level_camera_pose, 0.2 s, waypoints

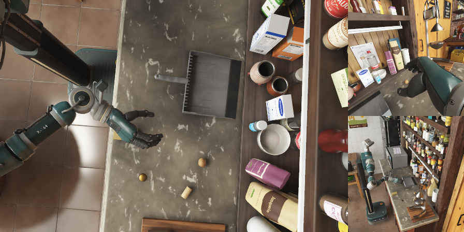R -56 812 43, 82 56 10, 33 -33 -89, 65, tips 15 11 125, 21 89 126, 4 92 125, -12 91 122, -28 92 108. Camera 1048, 1 100 9, 100 -1 0
R486703261582556510533467411065t500500500i500500500m500500500r500500500l500500500

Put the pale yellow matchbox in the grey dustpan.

R476710259577564505526476406059i500498499m500497500r500499500
